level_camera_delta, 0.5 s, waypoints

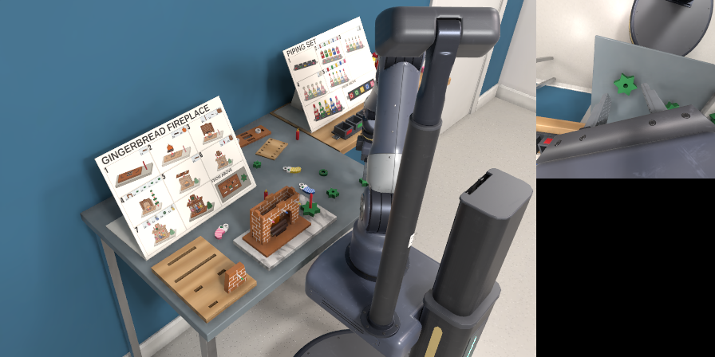R 309 1008 1270, 0 100 -1, -28 -1 -96, 57. Base. Camera 1060, 0 63 77, 100 0 0

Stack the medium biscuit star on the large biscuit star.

R501538499501499499500 B500500500
